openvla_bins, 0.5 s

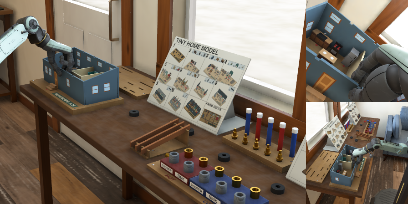R -387 -129 2088, 7 92 40, 81 -29 51, 1, tips 19 45 148, 30 65 150, 8 65 150, -13 52 68. Base. Camera 721, 2 -93 -36

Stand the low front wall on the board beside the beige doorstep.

128 128 128 128 128 128 37 128 118 130 129 138 129 128 137 129 128 126 132 128 128 128
